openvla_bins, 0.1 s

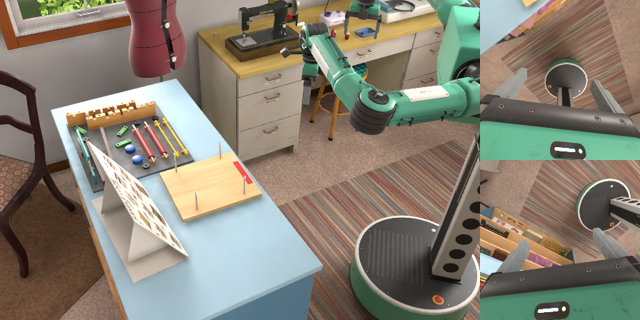R 490 -514 1951, 0 76 65, 94 21 -26, 110. L 235 -234 1641, 0 76 65, 25 -63 74, 110. Base. Camera 1267, 0 -76 -65

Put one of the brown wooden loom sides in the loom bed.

128 128 128 128 128 128 255 128 128 128 128 128 128 255 145 108 140
